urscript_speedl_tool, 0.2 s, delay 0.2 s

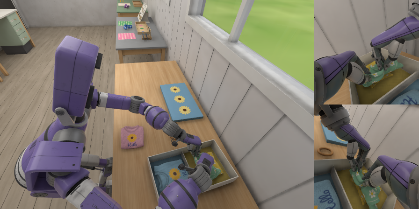R 254 749 332, 11 97 22, 60 -24 76, 0, tips 12 40 126, 22 50 126, 5 52 127, -12 47 121. L 240 756 388, 25 92 -31, -97 23 -11, 0, tips 16 -40 125, 21 -53 126, 2 -47 125, -12 -47 122. Base. Camera 841, 3 70 71, 100 -4 0

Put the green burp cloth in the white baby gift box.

speedl(in_tool([0.009, -0.029, 0.044, 0.10, 0.05, 0.03]), a=5) # right
rq_move(255) # right
set_thumb([0.000, 0.000, 0.000]) # right
set_index([0.000, 0.000, 0.000]) # right
set_middle([0.000, 0.000, 0.000]) # right
set_ring([0.000, 0.000, 0.000]) # right
speedl(in_tool([-0.006, 0.034, 0.035, -0.09, -0.03, -0.09]), a=5) # left
rq_move(255) # left
set_thumb([0.000, 0.000, 0.000]) # left
set_index([0.000, 0.000, 0.000]) # left
set_middle([0.000, 0.000, 0.000]) # left
set_ring([0.000, 0.000, 0.000]) # left
set_base([0.000, 0.000, 0.00])
